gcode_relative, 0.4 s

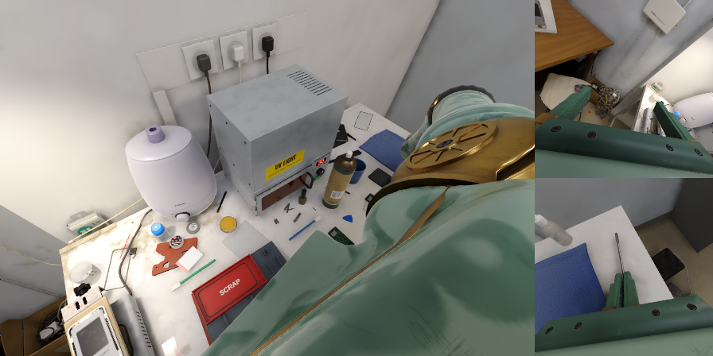R 72 -837 24, -26 -58 -77, -92 40 1, 3. L 239 457 247, 91 -6 -41, 10 -93 36, 110. Base. Head -46 51. Camera 106 -55 655, 43 -45 -78, -72 -69 0

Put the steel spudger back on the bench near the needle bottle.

T1 G91 G1 X-0.3 Y-0.2 Z-2.5 A-0.2 B0.2 C0.0 S0.1
